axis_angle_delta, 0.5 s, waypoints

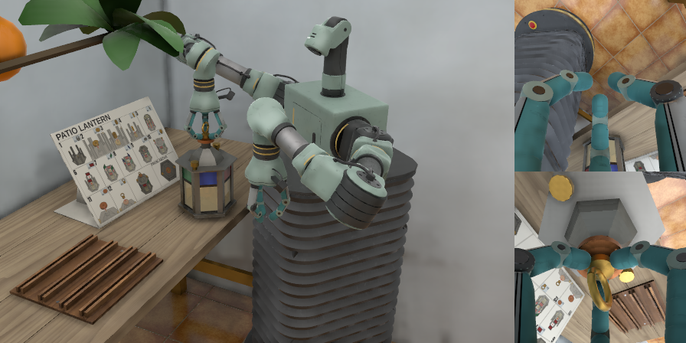R 323 -207 234, 0 0 -100, 33 94 0, 22, tips 0 -19 132, 17 9 132, -17 10 133. L 337 235 209, 0 0 -100, 90 44 0, 19, tips 0 18 146, 15 -9 146, -14 -9 147. Base. Camera 831 1256 854, -38 -82 -43, -91 41 1

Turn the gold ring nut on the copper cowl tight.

right position: 0.0 0.0 0.2; rotation: 0.00 0.00 1.00 63.1; gripper: 2.9; thumb: 0.0 -0.4 0.0; index: 0.3 0.2 0.0; middle: -0.3 0.1 -0.1
left position: 0.0 0.0 0.0; gripper: 1.9; thumb: 0.0 0.0 0.0; index: 0.0 0.0 0.0; middle: 0.0 0.0 0.0
base: 0.0 0.0 0.0
